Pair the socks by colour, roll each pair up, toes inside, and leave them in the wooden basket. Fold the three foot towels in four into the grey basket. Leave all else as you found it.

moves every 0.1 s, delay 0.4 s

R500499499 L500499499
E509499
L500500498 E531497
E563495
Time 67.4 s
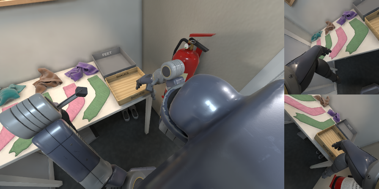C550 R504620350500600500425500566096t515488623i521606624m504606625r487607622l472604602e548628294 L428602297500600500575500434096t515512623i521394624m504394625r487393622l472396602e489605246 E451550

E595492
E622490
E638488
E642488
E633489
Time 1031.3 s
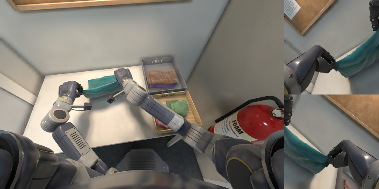C558 R467627351474585546460447575000t516538625i522553627m504551626r487547622l472549609e556625274 L417627332490585551516552416000t515462625i521447626m504450627r487453622l472451609e471627231 E500558

R505513486497500498500 L505513486496500500500e516492496
R505513486497500498500 L505513486496500499500
R505513486497500499500 L505513486497500499500
R505513486497500499500 L506513486497500499500
R505513485497500498500 L506513485496500499500
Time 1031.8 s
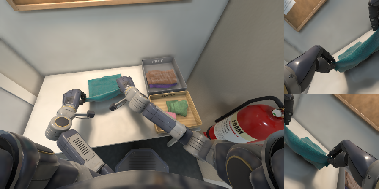C558 R470635343477588541458453578000t516538625i522553627m504551626r487547622l472549609e557628265 L420635325491588546516547413000t515462625i521447626m504450627r487453622l472451609e480623228 E500558

R505513485497500498500 L505513485496500500500
R505513486496500498500 L505513486496500500500
R505513486496500498500 L505513486496500499500
R505513486497500498500 L505513486497500499500e510492497
R505513486497500498500 L506513486497500499500e513491501
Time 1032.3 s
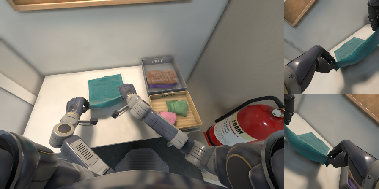C558 R473643335480591536457459580000t516538625i522553626m504551626r487547622l472549609e557630256 L423643317493592540517540410000t515462625i521447626m504450627r487453622l472451609e487618225 E500558

R505513486497500499500 L506513486496500499500e512491501
R506513485497500498500 L505513485496500500500e509492498
R506512485497500498500 L505513485496500500500e508492497
R505512484496500498500 L506513484496500499500e510491500
R506513483496500498500 L506512483496500499500e510490501
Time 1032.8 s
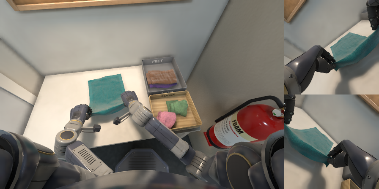C558 R475649329483594530456465583000t516537625i522553626m504551626r487547622l472549609e557631247 L426649311494594534518535408000t515463625i521447626m504450627r487453622l472451609e492613223 E500558

R507513482497500498500 L507512482496500499500e509490497
R506512483497500498500 L506512483496500499500e507491497
R505512485496500498500 L505513485495500499500e507493503
R503514491496500498500 L503514491495500499500e505498506
R500515497496500498500 L501514497495500499500e500503506
